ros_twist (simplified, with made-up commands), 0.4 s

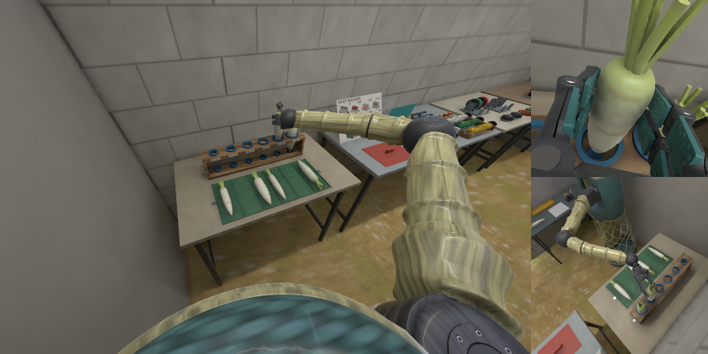R 1032 -373 1050, 89 -13 -44, -15 -99 0, 52. Camera 130 -24 1517, 69 -20 -69, -28 -96 0

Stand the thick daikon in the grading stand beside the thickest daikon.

twist: {linear: {x: 0.000, y: -0.001, z: -0.155}, angular: {x: 0.00, y: 0.00, z: 0.00}}
gripper: {position: 0.041}
